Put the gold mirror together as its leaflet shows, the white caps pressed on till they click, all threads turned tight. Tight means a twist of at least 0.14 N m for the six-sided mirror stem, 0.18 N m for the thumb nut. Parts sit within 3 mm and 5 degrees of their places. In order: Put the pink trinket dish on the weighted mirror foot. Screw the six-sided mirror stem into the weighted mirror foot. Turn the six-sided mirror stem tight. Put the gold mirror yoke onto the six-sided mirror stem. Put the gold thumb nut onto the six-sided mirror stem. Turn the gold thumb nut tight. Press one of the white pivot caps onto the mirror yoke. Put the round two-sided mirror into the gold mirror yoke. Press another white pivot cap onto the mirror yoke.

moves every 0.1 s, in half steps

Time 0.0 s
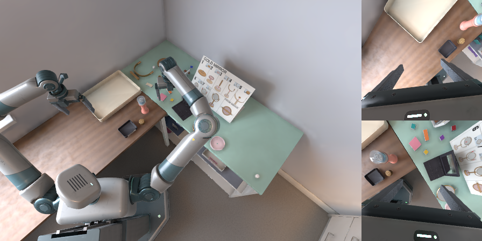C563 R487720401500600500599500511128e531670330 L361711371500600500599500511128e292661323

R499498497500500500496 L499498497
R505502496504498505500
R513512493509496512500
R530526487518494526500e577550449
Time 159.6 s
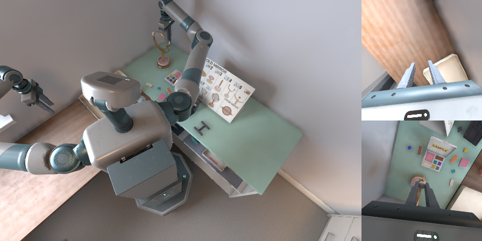C563 R479714519500600500448500415021e532663453 L319709376501600499463501593044e290647296

R501512498
R501510498
R501514498
R499514497
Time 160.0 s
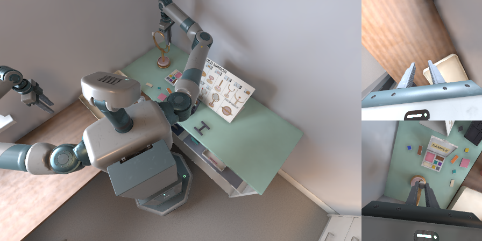C563 R480716519500600500448500415021e532664453 L319709376501600499463501593044e290647296

R499512497
R499516497
R499520497
R498522499
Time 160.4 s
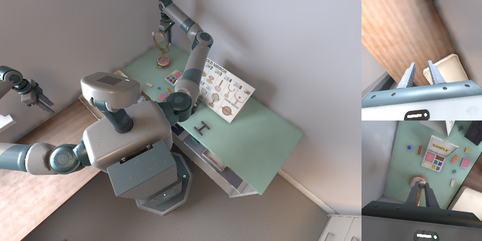C563 R480716519500600501448500415021e532664453 L319709375501600499463501593044e290647296

hold
hold
R500510500498498499523
R500498500
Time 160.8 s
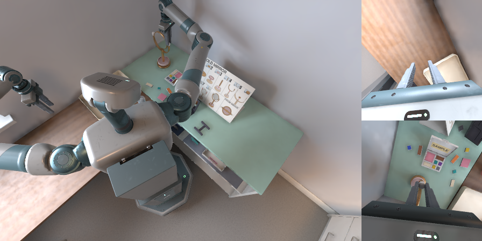C563 R480717519500600500448500415028e532665453 L319709375501600499463501593044e290647296

R500482500
R505458496
R521446487
R541444480
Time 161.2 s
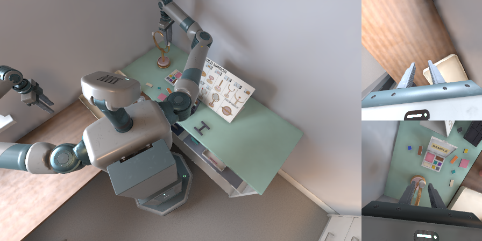C563 R480713519500600500448500414044e532663453 L319709376501600499463501593044e290647296

R576454471
R607472461e590488466
R632488453e611496454
R642494447
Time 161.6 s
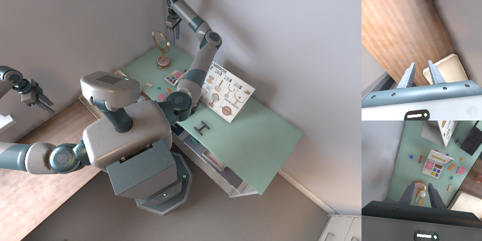C563 R495707513500600500448501414044e546661448 L319709376501600499463501593044e290647296

R646496444
R646496444497500501500
R643498445
R635498447
